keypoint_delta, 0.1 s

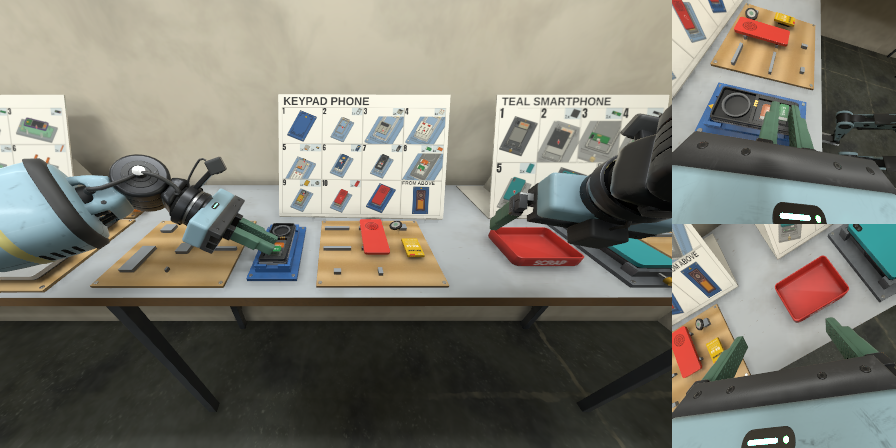R 318 208 279, 20 79 58, 95 0 -32, 110. L -126 270 320, 82 57 0, 1 -1 -100, 14. Base. Head 0 35. Camera 317, 0 58 82, 100 0 0

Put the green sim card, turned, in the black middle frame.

R500500500 L499502499500500505500500496 B500500500 E499500
